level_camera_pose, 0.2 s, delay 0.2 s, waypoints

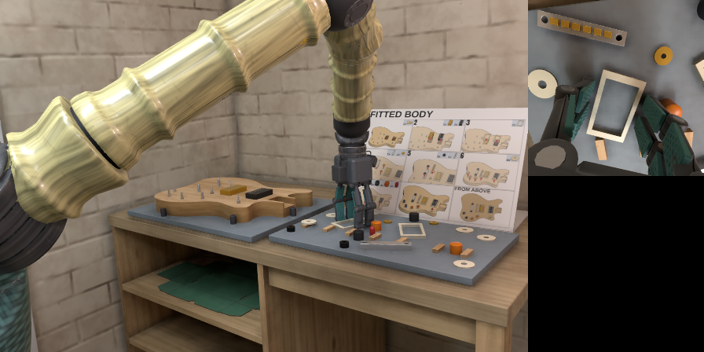R 192 341 1147, 0 100 1, 43 1 -90, 64. Camera 1257, -1 20 98, 100 6 0
R548585537500600501543501410064

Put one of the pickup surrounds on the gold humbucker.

R548585537499600500543501410011
